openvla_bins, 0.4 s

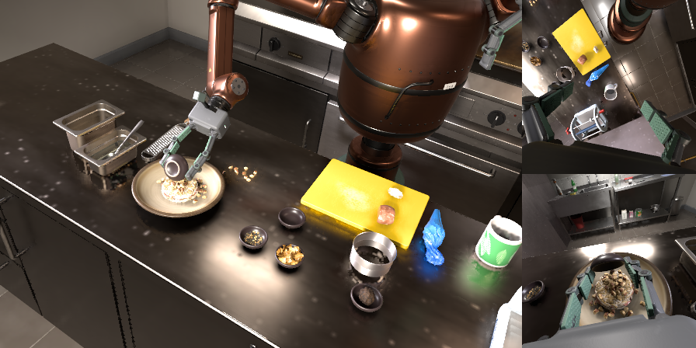R -210 -21 1165, -48 81 -32, -87 -40 28, 67. L 535 -227 957, -8 77 63, 97 -8 23, 138. Camera 835, 8 -77 -63

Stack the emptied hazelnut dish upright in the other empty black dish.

132 126 132 93 134 161 101 128 128 128 128 128 128 255
